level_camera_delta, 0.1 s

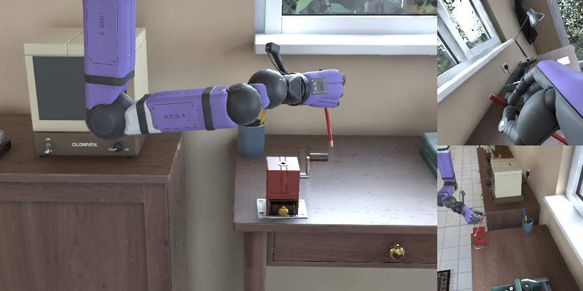R 226 372 1348, 12 36 92, 99 -15 -8, 0, tips 18 38 104, 20 54 103, 7 33 73, -8 29 66, -17 31 58. Base. Camera 655, 0 36 93, 100 1 0

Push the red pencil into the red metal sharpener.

R477496485517510503500t500503498i501497498m500500501r500500499l500500501
